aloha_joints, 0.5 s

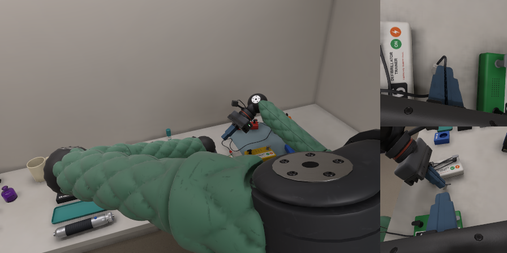R joints 33 3 -18 78 68 -95 109, 836 56 160, -16 81 -56, 98 19 0, 0. L joints 71 43 -104 101 42 -52 -101, 798 167 49, 45 -12 -88, -1 -99 12, 1. Torso joints 847. Camera -66 406 845, 82 -18 -54, -26 -96 -8
[1.231, 0.749, -1.808, 1.764, 0.728, -0.901, -1.757, 0.01, 0.573, 0.044, -0.309, 1.360, 1.183, -1.651, 1.898, 0.00, 0.847]

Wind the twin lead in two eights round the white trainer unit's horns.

[1.208, 0.744, -1.808, 1.783, 0.680, -0.917, -1.716, 0.24, 0.577, 0.052, -0.302, 1.359, 1.190, -1.661, 1.896, 0.00, 0.847]
